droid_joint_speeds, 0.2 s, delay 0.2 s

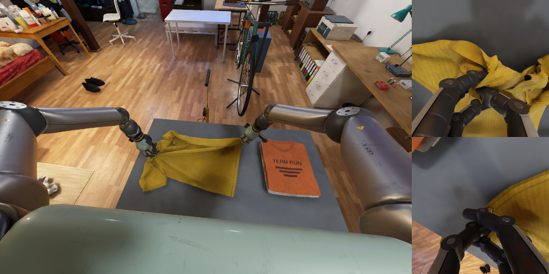R joints 78 23 -123 56 -37 15 -15, 655 -195 83, 13 23 -96, -85 52 1, 0, tips 0 8 140, 23 -15 138, 0 22 152, -23 -14 139. L joints 80 51 -122 79 -45 14 -75, 502 353 90, -5 -24 -97, 96 -27 1, 0, tips 0 3 142, 23 7 141, 0 -14 149, -23 14 139. Torso joints 899. Base. Head 5 55. Camera 129 8 835, 57 5 -82, 9 -100 0

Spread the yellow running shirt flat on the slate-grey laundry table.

[0.00, 0.00, 0.00, 0.00, 0.00, 0.00, 0.00, 1.00, 0.000, 0.000, 0.000, 0.000, 0.000, 0.000, 0.000, 0.000, 0.000, 0.000, 0.000, 0.000, -0.01, 0.01, 0.00, -0.03, 0.02, 0.04, -0.03, 1.00, 0.000, 0.000, 0.000, 0.000, 0.000, 0.000, 0.000, 0.000, 0.000, 0.000, 0.000, 0.000, 0.000, 0.000, 0.000, 0.00, 0.00, 0.00]
